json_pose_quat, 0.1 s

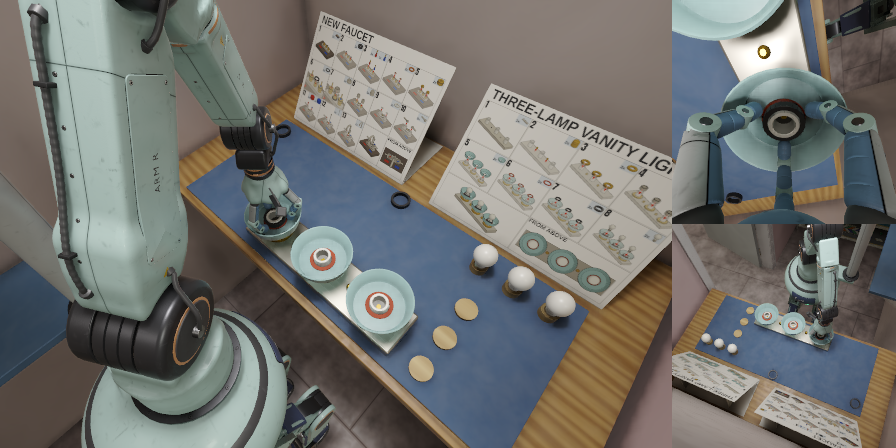R 269 172 95, -1 0 -100, -67 74 0, 56, tips 0 -36 146, 31 18 146, -31 18 147. Base. Camera 41 -279 743, 39 42 -82, 69 -72 -4
{"arm": {"position": [0.269, 0.172, 0.095], "rotation": [0.005, 0.362, -0.932, 0.000], "gripper": 0.056, "thumb": [0.000, -0.036, 0.146], "index": [0.031, 0.018, 0.146], "middle": [-0.031, 0.018, 0.147]}, "base": [0.000, 0.000, 0.000]}

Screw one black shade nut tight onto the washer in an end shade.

{"arm": {"rotation": [0.005, 0.354, -0.935, 0.000], "gripper": 0.050, "thumb": [0.000, -0.032, 0.146], "index": [0.027, 0.016, 0.146], "middle": [-0.026, 0.015, 0.146]}}
